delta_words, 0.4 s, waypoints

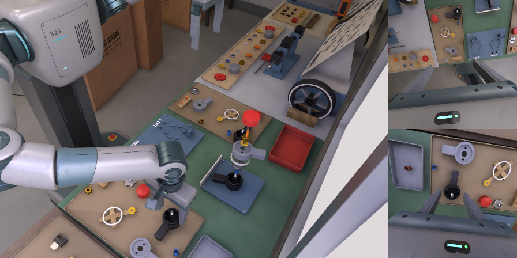R -33 783 382, 0 100 0, -83 0 56, 71. L 63 508 890, 0 100 0, -55 0 -83, 128. Base. Camera 1642, 3 74 67, 100 -4 0

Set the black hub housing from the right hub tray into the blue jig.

R down 29 tipaway 0 L right 0 B500500500
